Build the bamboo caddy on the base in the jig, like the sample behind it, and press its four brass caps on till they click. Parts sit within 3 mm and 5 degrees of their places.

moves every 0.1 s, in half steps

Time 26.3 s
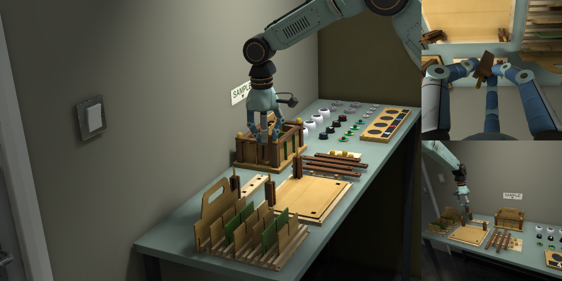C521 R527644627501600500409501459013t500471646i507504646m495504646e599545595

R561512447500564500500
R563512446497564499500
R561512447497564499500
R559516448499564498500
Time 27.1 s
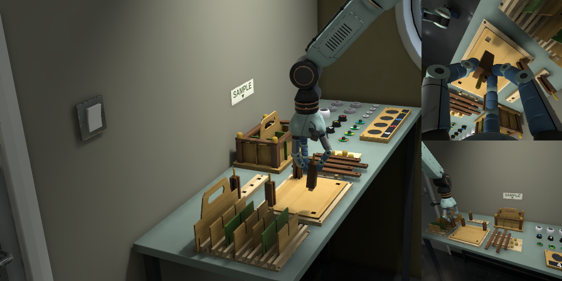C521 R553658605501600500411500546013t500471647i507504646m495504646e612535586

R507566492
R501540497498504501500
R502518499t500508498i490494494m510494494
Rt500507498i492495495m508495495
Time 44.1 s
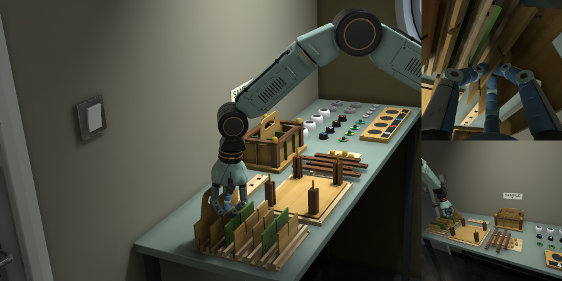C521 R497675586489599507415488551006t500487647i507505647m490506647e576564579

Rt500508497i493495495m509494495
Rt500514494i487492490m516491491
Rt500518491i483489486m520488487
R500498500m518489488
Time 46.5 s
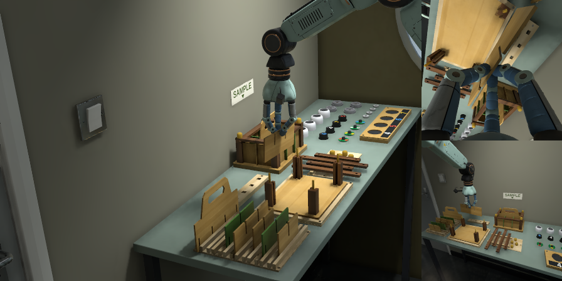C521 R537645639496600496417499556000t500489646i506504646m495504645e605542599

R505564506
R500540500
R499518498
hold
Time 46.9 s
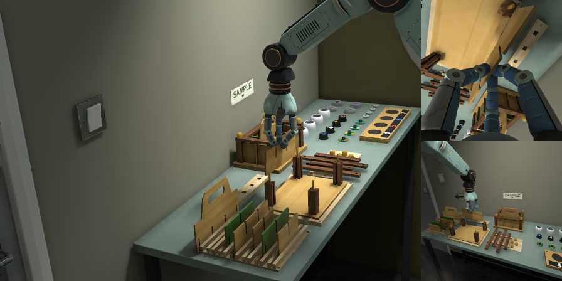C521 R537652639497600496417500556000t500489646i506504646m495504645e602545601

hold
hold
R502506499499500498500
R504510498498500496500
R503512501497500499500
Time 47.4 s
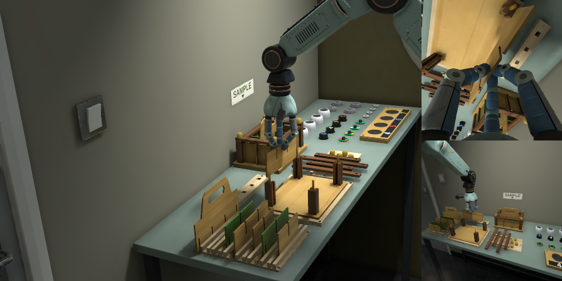C521 R538654639498600495417501556000t500489646i506504646m495504645e601546601

R504510503
R504508504498498501500
R506504508
R509502509498496501500
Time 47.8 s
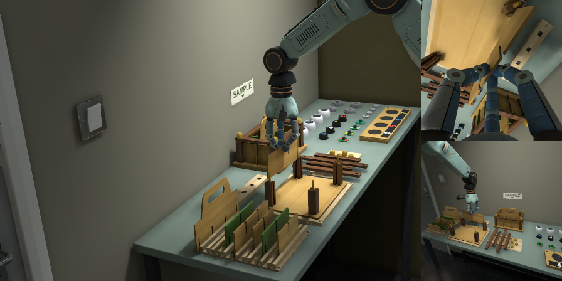C521 R539655640497600494417501555000t500489646i506504646m495504645e601546603

R511502508500496500500
R508502507502496499500
R504502504502496499500
R502504499504498498500
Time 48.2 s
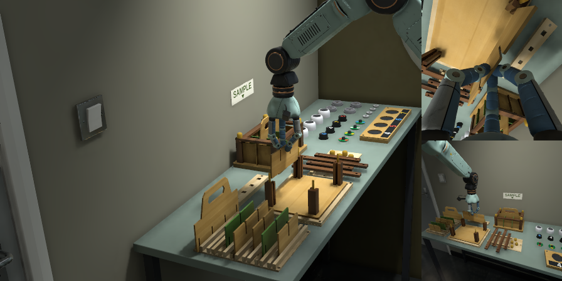C521 R540656642498600494415501553000t500489646i506504646m495504645e602546603

R498506496504498496500
R497506495504500496500
R497508495505500497500
R496508491504500498500
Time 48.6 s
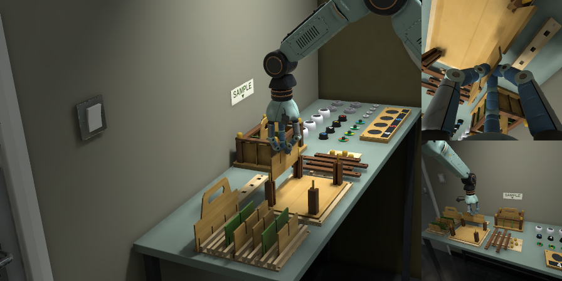C521 R540657641500600498415501552000t500489646i506504646m495504645e601546602

R495510489504500498500
R495510494
R499512498
R500514500
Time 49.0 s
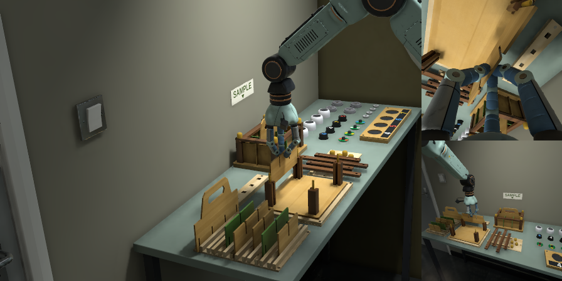C521 R539660640501600499415501553000t500489646i506504646m495504645e599547602

R500518500
R500524500
R500532500
R500536500
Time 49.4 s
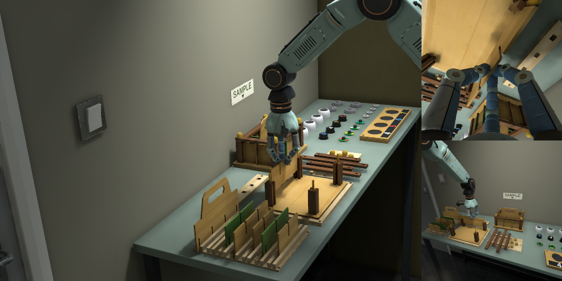C521 R539666640501600499415501553000t500489646i506504646m495504645e597549603

R500536500
R500530500
R500520500
R500514500
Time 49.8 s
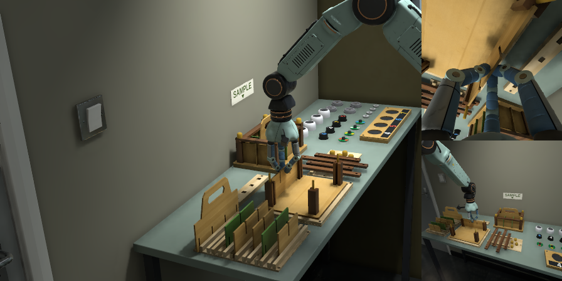C521 R539672640501600499415501553000t500489646i506504646m495504645e595552605

R500510500
hold
hold
hold
R500498500t500508496i491494494m509494495
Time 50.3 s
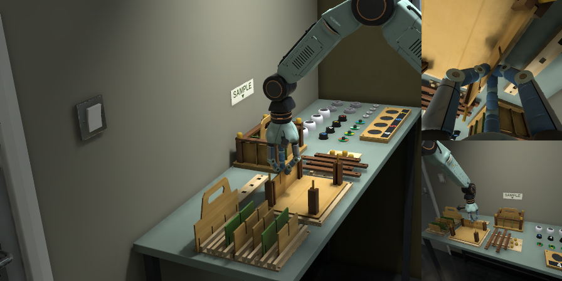C521 R539673640501600499415501553000t500489646i506504646m495504645e594553605

Rt500499500i499500500m501500500
R500498500t500498500i502501500m498501500
Rt500497500i503502500m497502500
Rt500496500i506503500m495503500
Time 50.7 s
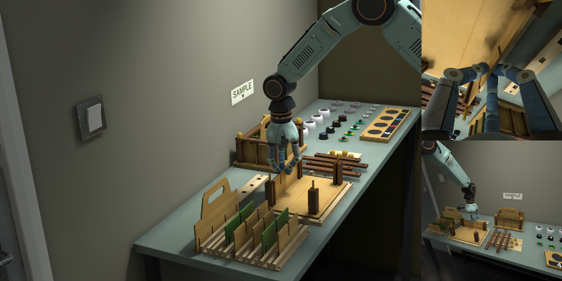C521 R539672640501600499415501553007t500486647i508506646m492506646e594553605

Rt500496499i506503500m495502500
Rt500499499m495502500
R500494500m497501501
R500482500t500501500
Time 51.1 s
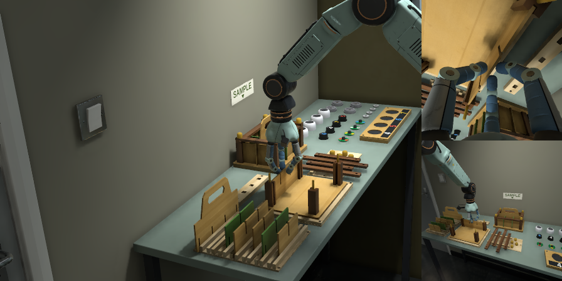C521 R539671640501600499415501553016t500484646i513508646m487508646e595552605

R499462498
R497436495
R488430477
R475446445
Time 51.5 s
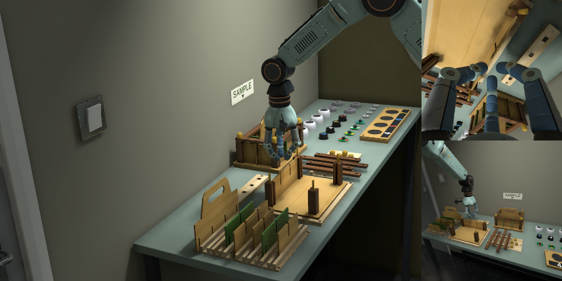C521 R537659636501600500415501553016t500484646i514508646m486508647e599547601

R463474422
R458498411
R456512408500498500500
R456516408
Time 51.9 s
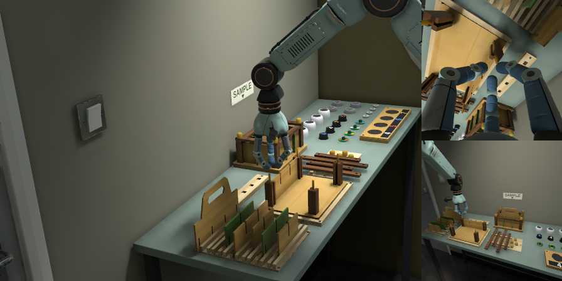C521 R529658616501600500414501552016t500484646i514508646m487508647e596546593

R455518406
R456518408
R456516408
R456516408498498501500
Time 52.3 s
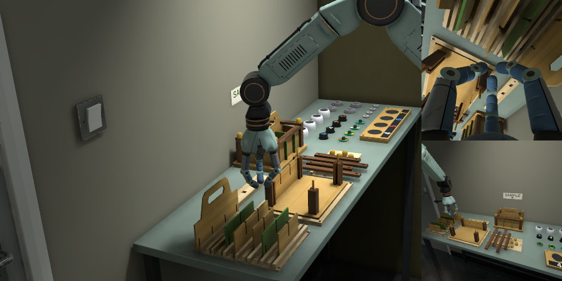C521 R519662596501600500414501552016t500484646i514508646m487508647e590549586

R459518409
R463520416
R470522435
R479522459
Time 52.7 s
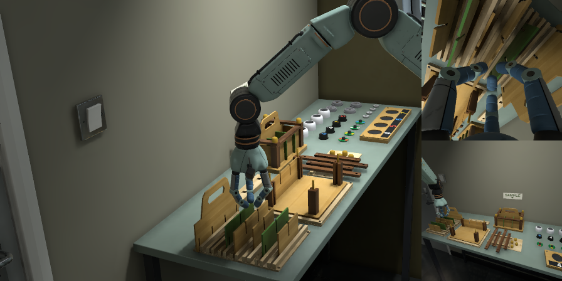C521 R512667579501600500414501551016t500484646i514508646m487508647e584554578

R491516482
R497508495
hold
hold
R501508502
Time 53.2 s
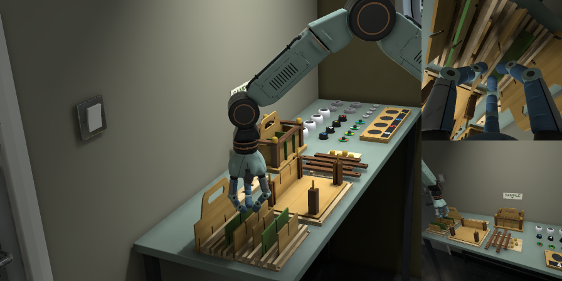C521 R511668578501600500414501551016t500484646i514508646m487508647e582556578

R501518502
R500528500
R500532500
R500528500
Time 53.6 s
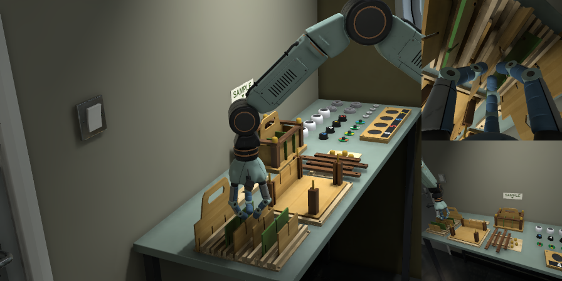C521 R511673578501600500414501551016t500484646i514508646m487508647e580558578

R500520500
hold
R500502500
R500500500
hold
Rt500504500i496497500m504497500
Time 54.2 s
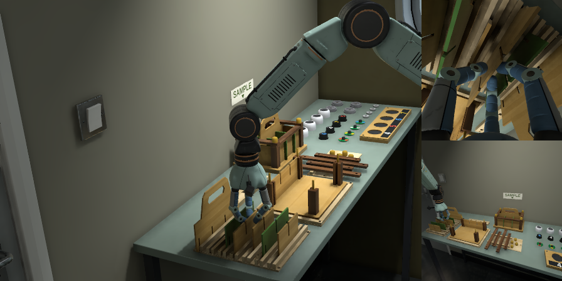C521 R511676578501600500414501551016t500484646i514508646m487508647e579560578

hold
Rt500504501i496497500m505497500
Rt500504501i496497500m505497500
Rt500499500i495497500m505497500
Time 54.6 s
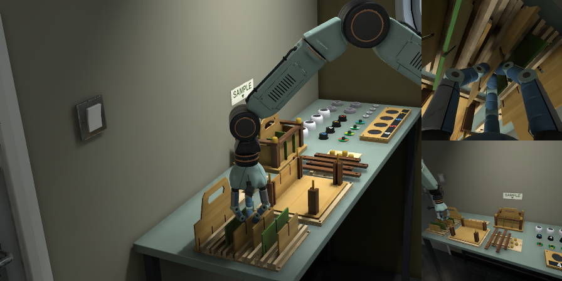C521 R511676578501600500414501551007t500488647i510506647m491506647e579560578

Ri495497499m500499499
Rt500504499i498498499m502498499
Rt500510497i492495495m509494495
Rt500515493i486492490m516491490
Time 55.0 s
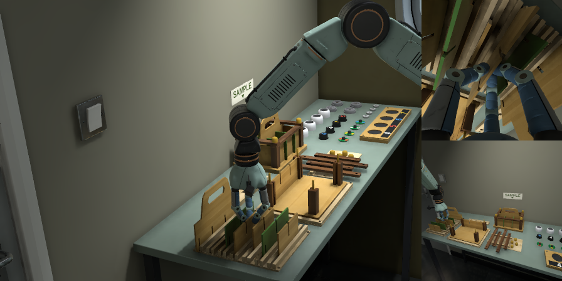C521 R511676578501600500414501551003t500488648i507505647m493505647e579560578

Rt500518490i481488485m520488485
R500498500i482488486m518488486
R500488500i483489487m518488486
R500472500
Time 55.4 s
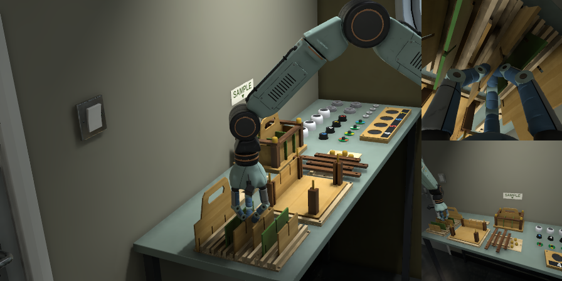C521 R511675578501600500414501551000t500490647i506504646m495504646e579559578

R501446502
R506424504
R524416517
R543422532498498501500
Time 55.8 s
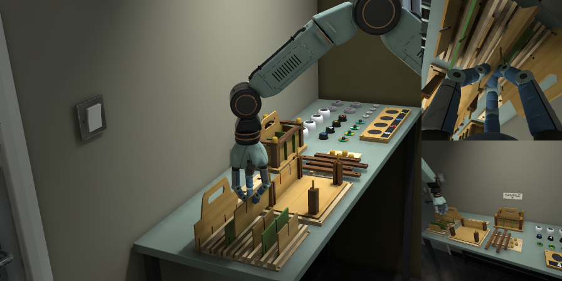C521 R513661580501600500414501551000t500490647i506504646m495504646e587551578

R559438547
R572456556497498499500
R577466560
R577468560498496496500
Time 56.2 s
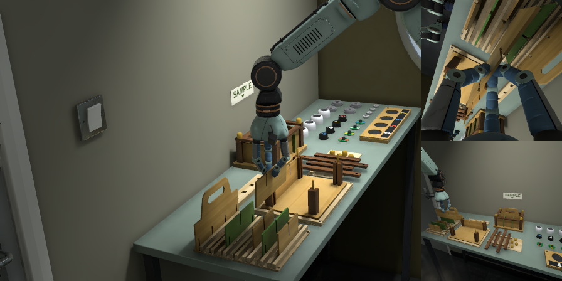C521 R528650591500600498413501550000t500490647i506504646m495504646e601541582

R580468561498496496500
R577470560497498499500
R578468562497498499500
R580468561
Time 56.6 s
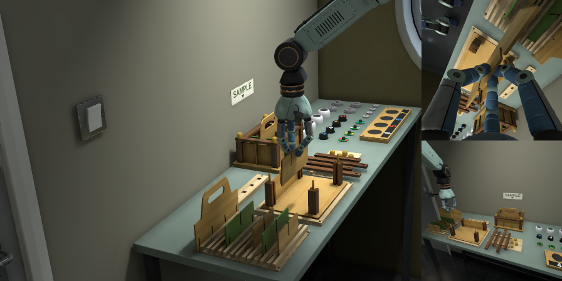C521 R545643605500600495412502548000t500490647i506504646m495504646e615533585

R579468559499496498500
R577472560499496498500
R572496556499498498500
R563524549499498498500
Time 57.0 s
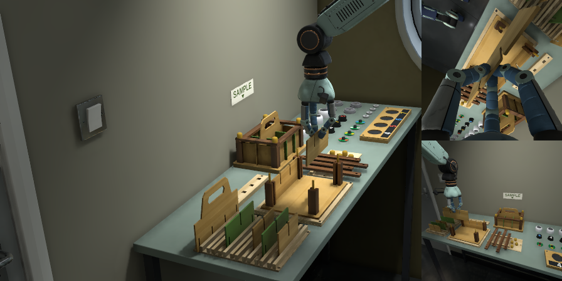C521 R562638617500600494411503546000t500490647i506504646m495504646e626530584

R539554534499498498500
R515572513
R501562502
R500538500
